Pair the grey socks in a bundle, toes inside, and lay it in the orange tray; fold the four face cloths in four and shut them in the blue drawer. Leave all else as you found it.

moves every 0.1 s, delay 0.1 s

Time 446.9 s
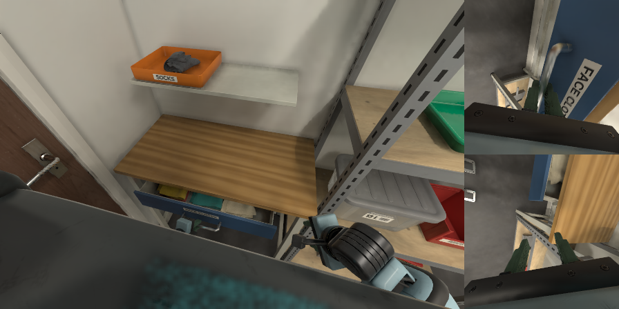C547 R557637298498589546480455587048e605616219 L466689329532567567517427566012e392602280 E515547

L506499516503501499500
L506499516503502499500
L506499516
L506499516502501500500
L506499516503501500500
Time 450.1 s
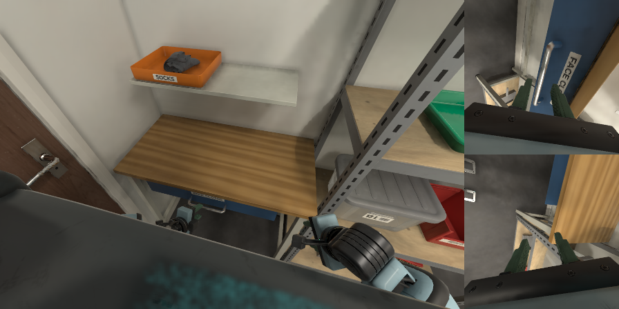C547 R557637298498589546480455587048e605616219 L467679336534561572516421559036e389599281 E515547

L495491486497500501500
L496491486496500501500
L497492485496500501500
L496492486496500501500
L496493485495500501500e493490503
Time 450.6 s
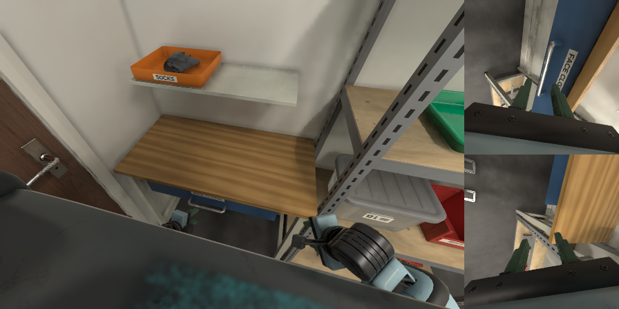C547 R557637298498589546480455587048e605616219 L464674327532567567517426565036e384594280 E515547

L497493488496500501500
L498494490497500501500
L498496492497500501500
L498497494
hold
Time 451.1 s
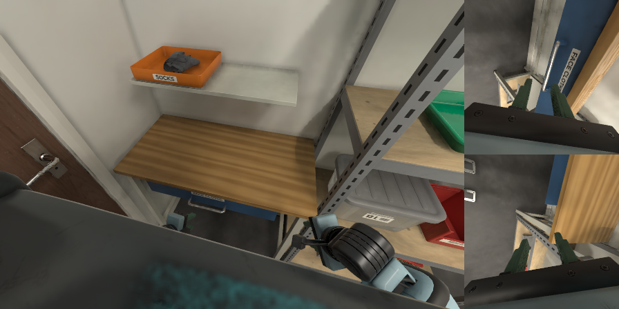C547 R557637298498589546480455587048e605616218 L463671322531571563518430569036e381591280 E515547

hold
hold
hold
hold
hold
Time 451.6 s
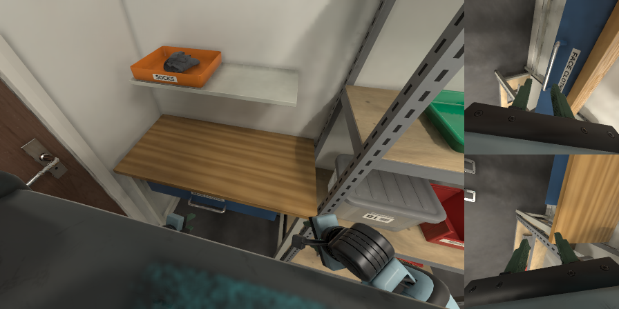C547 R557637298498589546480455587048e605616218 L463671322531571563519430569036e381591280 E515547

hold
hold
hold
hold
hold
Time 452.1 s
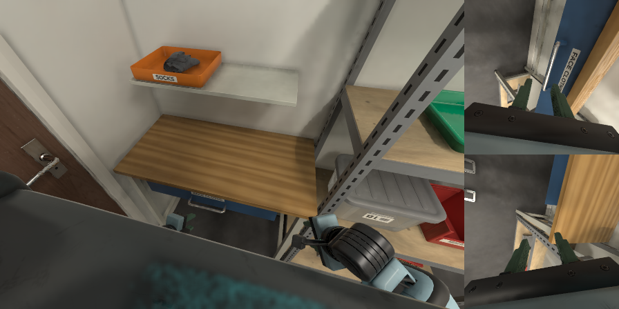C547 R557637298498589546480455587048e605616218 L463671322531571563519430569036e381591280 E515547

done
